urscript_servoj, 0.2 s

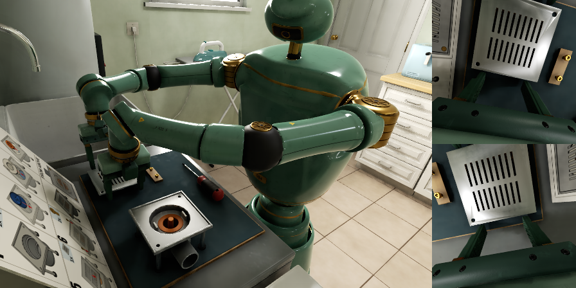R joints 89 42 -72 85 -128 110 96, 582 -229 35, 1 18 -98, 100 0 1, 70. L joints 101 -4 -92 55 124 -95 -3, 582 -78 36, 0 -18 -98, -100 0 0, 70. Torso joints 232. Base. Camera 754 494 499, -55 -68 -48, -81 59 8
servoj([1.5559, 0.7409, -1.2649, 1.4886, -2.2414, 1.9129, 1.6729]) # right
rq_move(93) # right
servoj([1.7703, -0.0679, -1.5991, 0.9642, 2.1560, -1.6511, -0.0548]) # left
rq_move(93) # left
set_torso([0.232])
set_base([0.000, 0.000, 0.0000])

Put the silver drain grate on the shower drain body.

servoj([1.5549, 0.7295, -1.2646, 1.4923, -2.2459, 1.9120, 1.6873]) # right
servoj([1.7687, -0.0891, -1.5973, 0.9394, 2.1536, -1.6518, -0.0583]) # left
set_base([0.000, 0.000, 0.0001])
